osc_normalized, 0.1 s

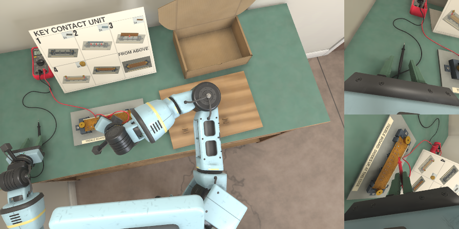R 554 -270 114, 63 -15 -76, 78 17 61, 8. L 765 -41 49, 54 -51 -67, -69 -72 -1, 41. Base. Camera 230 -237 1049, 13 -21 -97, -82 -57 1

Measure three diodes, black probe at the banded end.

[0.000, 0.000, 0.000, 0.000, 0.000, 0.000, 1.00, 0.030, -0.036, -0.034, 0.000, 0.001, -0.005, 0.68, 0.000, 0.000, 0.000]
